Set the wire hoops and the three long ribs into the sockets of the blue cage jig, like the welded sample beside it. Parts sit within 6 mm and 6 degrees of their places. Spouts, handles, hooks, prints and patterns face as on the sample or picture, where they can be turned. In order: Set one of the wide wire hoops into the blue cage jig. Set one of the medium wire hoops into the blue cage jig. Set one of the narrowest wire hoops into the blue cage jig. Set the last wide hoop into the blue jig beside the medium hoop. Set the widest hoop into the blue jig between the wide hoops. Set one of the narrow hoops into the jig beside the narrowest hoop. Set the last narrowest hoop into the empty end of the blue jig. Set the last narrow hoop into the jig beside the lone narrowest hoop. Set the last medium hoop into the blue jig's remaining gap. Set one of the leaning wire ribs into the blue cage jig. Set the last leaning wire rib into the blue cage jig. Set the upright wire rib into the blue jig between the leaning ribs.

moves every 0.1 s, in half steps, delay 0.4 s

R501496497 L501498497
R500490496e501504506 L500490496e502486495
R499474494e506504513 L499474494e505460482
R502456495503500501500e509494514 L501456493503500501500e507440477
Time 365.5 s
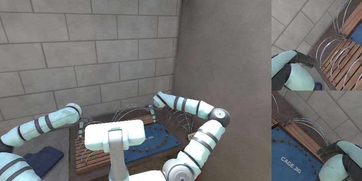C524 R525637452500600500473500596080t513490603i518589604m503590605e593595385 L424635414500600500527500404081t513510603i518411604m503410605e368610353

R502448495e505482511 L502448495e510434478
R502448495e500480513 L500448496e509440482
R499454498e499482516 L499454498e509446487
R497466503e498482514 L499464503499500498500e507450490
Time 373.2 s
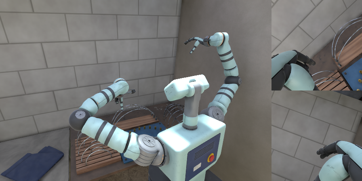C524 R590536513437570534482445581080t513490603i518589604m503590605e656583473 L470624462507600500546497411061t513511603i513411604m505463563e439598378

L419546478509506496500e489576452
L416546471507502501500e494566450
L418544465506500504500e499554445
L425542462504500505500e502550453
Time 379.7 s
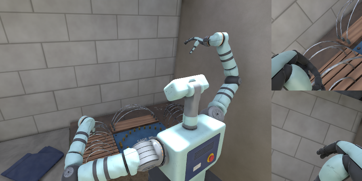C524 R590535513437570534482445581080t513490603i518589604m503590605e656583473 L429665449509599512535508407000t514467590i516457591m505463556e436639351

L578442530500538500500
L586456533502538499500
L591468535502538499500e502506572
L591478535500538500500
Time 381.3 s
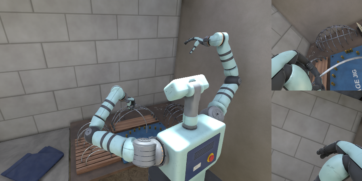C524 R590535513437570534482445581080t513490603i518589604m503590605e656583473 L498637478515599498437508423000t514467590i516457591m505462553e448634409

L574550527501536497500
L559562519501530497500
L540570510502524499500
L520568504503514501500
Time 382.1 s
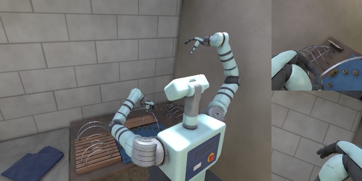C524 R590536513437570534482445581080t513490603i518589604m503590605e656583473 L530655490514599491408509463000t514467590i516457591m505462553e470642428

hold
hold
L500496496
hold
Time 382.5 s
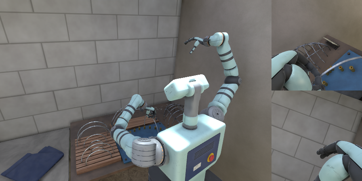C524 R590535513437570534482445581080t513490603i518589604m503590605e656583473 L531666491514599492407510465000t514467590i516457591m505462553e473650427

hold
L499502498
L499506498
L499508498
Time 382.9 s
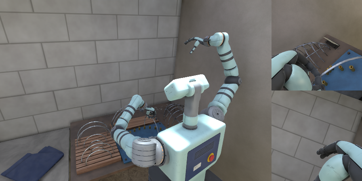C524 R590536513437570534482445581080t513490603i518589604m503590605e656583473 L531666491514599492407510465000t514467590i516457591m505462553e473650427

L499506498
L498504496
L498504496
L498506496
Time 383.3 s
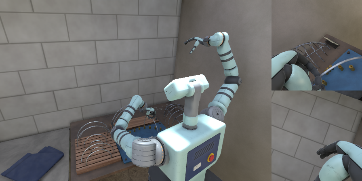C524 R590536513437570534482445581080t513490603i518589604m503590605e656583473 L531667491514599492407510464000t514467590i516457591m505462553e473651427

L500506496
L501508497
L499510498
L498516496
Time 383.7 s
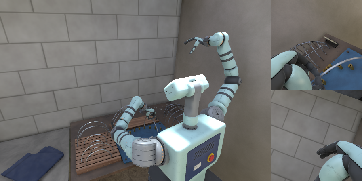C524 R590536513437570534482445581080t513490603i518589604m503590605e656583473 L530669491514599492407510465000t514467590i516457591m505462553e473652426

L500514496t505482488
L500512496
L498508496
L499504498
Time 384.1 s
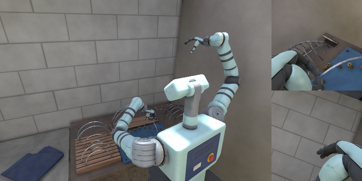C524 R590536513437570534482445581080t513490603i518589604m503590605e656583473 L531672491514599492407510464000t514467590i516457591m505462553e473653426

hold
hold
hold
hold
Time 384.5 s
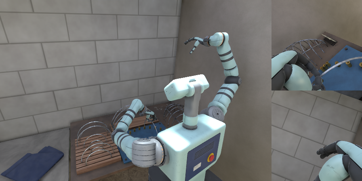C524 R590536513437570534482445581080t513490603i518589604m503590605e656583473 L530675491514599492407510465000t514467590i516456591m505462553e474655425

L498496496
L497496495
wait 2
L498498496
hold
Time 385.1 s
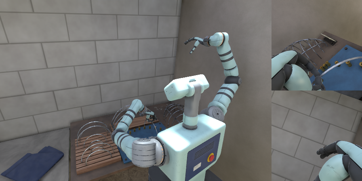C524 R590536513437570534482445581080t513490603i518589604m503590605e656583473 L530675491514599492407510465000t514467590i516456591m505462553e474655425

Lt504486491i503513491
Lt501495497i501505497
L498500496t500501500i500499500
Lt500501500
Lt500502500i500498500
Lt500503500i499498500
L501498497t500506500i499492500m500500501
L501494497t501507500i499491500m500501505
L498490496t500504501i499494500m500502506
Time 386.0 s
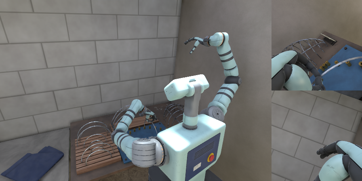C524 R590536513437570534482445581080t513490603i518589604m503590605e656583473 L530676491514599492407510464000t514468590i516455591m505462553e474656425

L498480496m500501506
L495470494500498500500t500499501m500500505
L476468482500488500500
L455470470500478500500
L437478459500470500500m500500502
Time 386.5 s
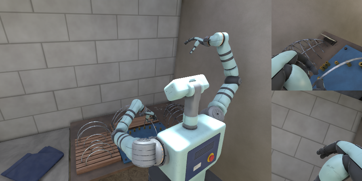C524 R590536513437570534482445581080t513490603i518589604m503590605e656583473 L530675491514599492407510465007t515475590i515447591m505463556e473655425

L426486455500466500500
L423490452500464500500e440514433
L423492452498464501500e446512430
L423494454498464501500
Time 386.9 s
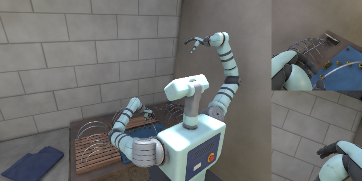C524 R590536513437570534482445581080t513490603i518589604m503590605e656583473 L525669488514599493411510456006t514474591i515447591m505464561e467654422

L423496454498464501500
L425496453497464499500
L424496451499464498500
L423498452500464500500e471498419
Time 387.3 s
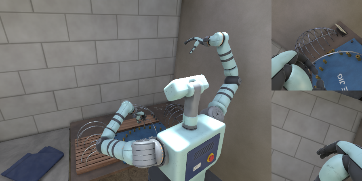C524 R590535513437570534482445581080t513490603i518589604m503590605e656583473 L509667478515599497426509434006t514474591i515447591m505464562e453656406

L425498453498464501500e476496421
L425498453498464501500e479490422
L425498453498464501500e483488420
L425498453498464501500e488486422
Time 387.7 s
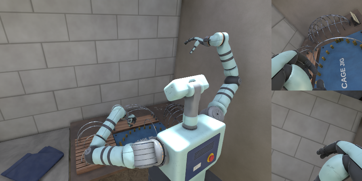C524 R590535513437570534482445581080t513490603i518589604m503590605e656583473 L492667468516599501447509415006t514474591i515447591m505464562e443655388

L423500454498462501500
L426500455500462500500
L425502453500464500500
L425504453498464501500e505484434
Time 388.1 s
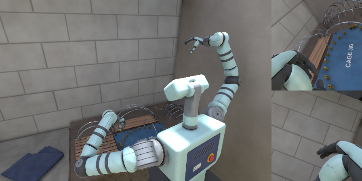C524 R590535513437570534482445581080t513490603i518589604m503590605e656583473 L475667458515599505473509404006t514474591i515447591m505464562e439654370

L426504455498464501500
L430506458498464501500
L434510458498466501500
L443514463498474501500e513500457
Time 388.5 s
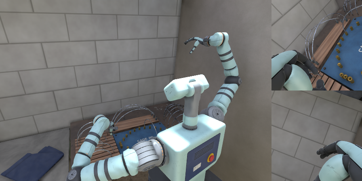C524 R590535513437570534482445581080t513490603i518589604m503590605e656583473 L456668446513599509505509400006t514474591i515447591m505464562e439649349

L453520469500482500500
L469528481
L485534492499498503500
L497528497
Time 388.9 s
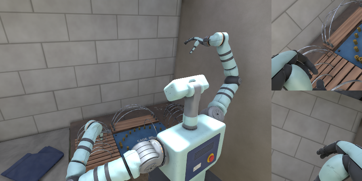C524 R590535513437570534482445581080t513490603i518589604m503590605e656583473 L441670437510599511530508405006t514474591i515447591m505464562e441646337

L500518500
L502508499
hold
L501498497
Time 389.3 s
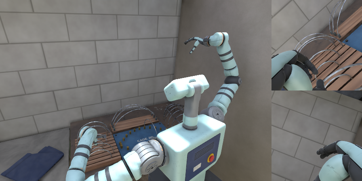C524 R590535513437570534482445581080t513490603i518589604m503590605e656583473 L435676433510599512536508407006t514474591i515447591m505464562e443649335

hold
Lt500498500i500502500
L502498499t500496500i500505500
L504500498
